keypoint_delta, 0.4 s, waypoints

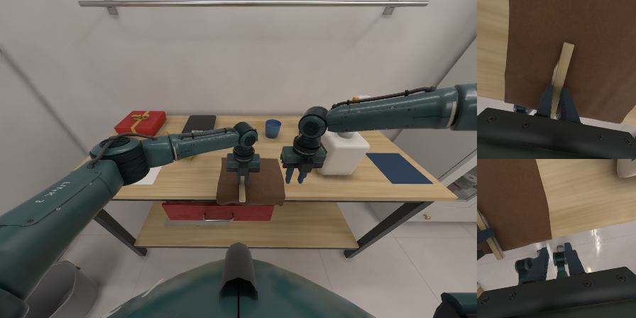R 183 399 343, 0 100 0, 100 0 0, 30. L 15 468 393, -1 100 -1, 100 1 -1, 15. Base. Head 0 42. Camera 1238, 0 67 74, 100 0 0

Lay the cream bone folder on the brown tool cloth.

R500500500504500500495500500 L500500500511500500489500500 B500500500 E499500
